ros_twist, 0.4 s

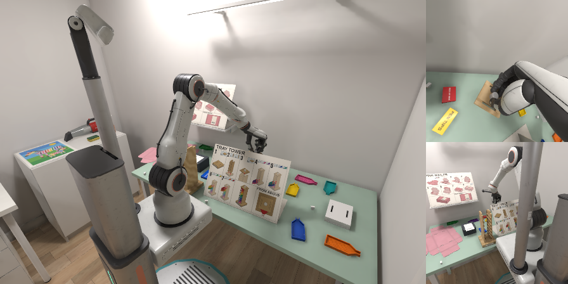R 705 -6 961, 1 0 -100, 85 -52 1, 12, tips 22 50 176, 34 84 178, 8 83 177, -14 57 83, -30 58 75. Base. Camera -298 -582 1561, 66 62 -42, 66 -75 -5

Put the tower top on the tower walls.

twist: {linear: {x: -0.079, y: 0.063, z: 0.154}, angular: {x: 0.01, y: 0.01, z: 0.71}}
gripper: {position: 0.000}
thumb: {thumb_x: 0.000, thumb_y: 0.000, thumb_z: 0.000}
index: {index_x: 0.000, index_y: 0.000, index_z: 0.000}
middle: {middle_x: 0.001, middle_y: 0.003, middle_z: -0.002}
ring: {ring_x: -0.001, ring_y: 0.004, ring_z: -0.006}
little: {little_x: -0.001, little_y: 0.002, little_z: -0.006}
cmd_vel: {linear: {x: 0.000, y: 0.000}, angular: {z: 0.000}}
